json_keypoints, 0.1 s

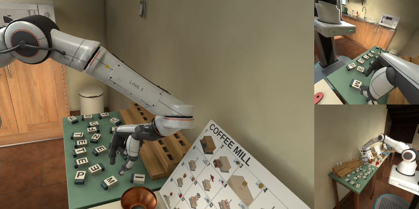R 562 -146 68, -35 -8 -93, -31 95 4, 20, tips 22 38 176, 22 96 178, 9 62 105, -14 57 93, -31 55 84. Base. Camera 423 -747 620, 36 81 -46, 93 -36 8
{"arm": {"points": [604.8, -136.5, 179.9, 568.4, -165.0, 67.4, 556.1, -127.3, 68.8], "thumb": [21.8, 37.8, 176.2], "index": [21.6, 95.9, 178.3], "middle": [9.0, 61.7, 105.3], "ring": [-14.2, 57.3, 93.5], "little": [-30.6, 55.4, 84.4]}, "base": [0.0, 0.0, 0.000]}

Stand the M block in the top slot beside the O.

{"arm": {"points": [613.0, -135.8, 170.0, 566.9, -169.0, 62.4, 553.7, -131.4, 63.9], "thumb": [21.0, 38.0, 176.2], "index": [21.0, 95.8, 178.1], "middle": [8.8, 62.2, 105.5], "ring": [-14.3, 57.4, 93.4], "little": [-30.4, 55.2, 84.1]}}
